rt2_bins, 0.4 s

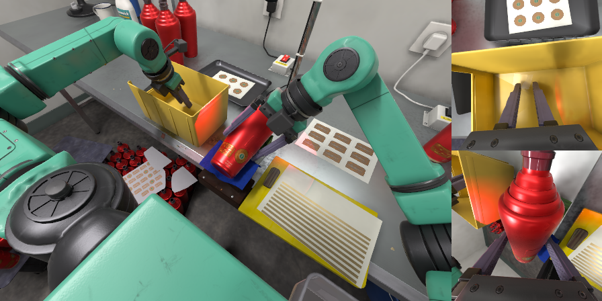R 339 160 88, -30 49 -82, 9 -84 -54, 76. L 414 423 33, 38 6 -92, 2 -100 -5, 25. Camera 111 43 413, 48 34 -81, 58 -81 0

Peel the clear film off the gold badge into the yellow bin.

0 128 128 128 128 128 128 44 123 143 154 128 128 128 175
